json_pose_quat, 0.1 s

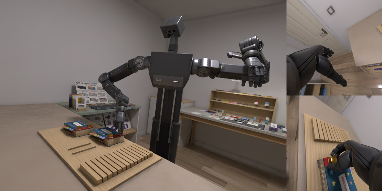R 322 -214 74, -1 -1 -100, 93 36 -1, 22, tips 11 23 104, 21 57 105, 5 59 106, -9 35 47, -18 35 43. L 395 360 419, 0 0 -100, -100 0 0, 81, tips 13 10 103, 18 -89 104, 3 -90 105, -11 -90 102, -24 -88 86. Base. Camera 1102 124 400, -95 -27 -12, -29 95 10
{"right": {"position": [0.322, -0.214, 0.074], "rotation": [0.001, -0.568, -0.823, 0.007], "gripper": 0.022, "thumb": [0.011, 0.023, 0.104], "index": [0.021, 0.057, 0.105], "middle": [0.005, 0.059, 0.106], "ring": [-0.009, 0.035, 0.047], "little": [-0.018, 0.035, 0.043]}, "left": {"position": [0.395, 0.360, 0.419], "rotation": [0.001, 0.707, -0.707, 0.000], "gripper": 0.081, "thumb": [0.013, 0.010, 0.103], "index": [0.018, -0.089, 0.104], "middle": [0.003, -0.090, 0.105], "ring": [-0.011, -0.090, 0.102], "little": [-0.024, -0.088, 0.086]}, "base": [0.000, 0.000, 0.000]}

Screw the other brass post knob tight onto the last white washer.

{"right": {"position": [0.323, -0.217, 0.076], "rotation": [0.000, -0.306, -0.952, 0.003], "thumb": [0.011, 0.022, 0.104], "index": [0.021, 0.056, 0.105], "little": [-0.018, 0.035, 0.044]}, "left": {"position": [0.396, 0.360, 0.419]}}
